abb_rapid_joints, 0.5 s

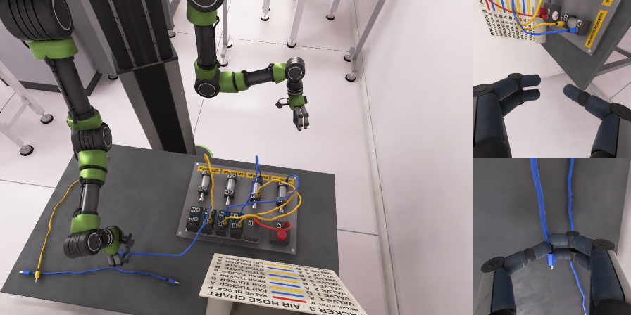R joints 16 14 74 17 -111 12, 543 -297 41, 31 7 -95, 84 -49 24, 0, tips 0 -11 128, 12 5 130, -12 9 129. L joints 64 -9 120 20 -99 -74, 383 480 216, 87 -17 -47, -43 21 -88, 31, tips 0 24 129, 12 -24 130, -12 -24 130. Torso joints 751. Base. Camera 862 -26 1073, -46 22 -86, 39 92 2
T_ROB_R: MoveAbsJ [15.6,14.2,73.9,16.9,-111.2,11.6], vmax, fine, tool0;
T_ROB_R: g_MoveTo 0.2;
T_ROB_R: Set_thumb [0.0,-10.7,127.6];
T_ROB_R: Set_index [11.5,4.6,130.2];
T_ROB_R: Set_middle [-11.5,8.6,129.3];
T_ROB_L: MoveAbsJ [63.7,-8.8,119.6,20.3,-99.4,-73.8], vmax, fine, tool0;
T_ROB_L: g_MoveTo 30.7;
T_ROB_L: Set_thumb [0.0,24.2,129.4];
T_ROB_L: Set_index [11.5,-23.5,130.2];
T_ROB_L: Set_middle [-11.5,-23.5,130.2];
Set_torso [751.0];
Set_base [0.0,0.0,0.0];

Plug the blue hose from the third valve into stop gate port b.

T_ROB_R: MoveAbsJ [16.3,12.7,76.6,18.4,-110.2,10.9], vmax, fine, tool0;
T_ROB_R: g_MoveTo 0.0;
T_ROB_R: Set_thumb [0.0,2.6,118.2];
T_ROB_R: Set_index [11.5,-6.9,122.3];
T_ROB_R: Set_middle [-11.5,-1.3,123.6];
T_ROB_L: g_MoveTo 31.1;
T_ROB_L: Set_thumb [0.0,24.4,129.5];
T_ROB_L: Set_index [11.5,-23.8,130.3];
T_ROB_L: Set_middle [-11.5,-23.8,130.3];
Set_base [-0.1,0.0,0.0];
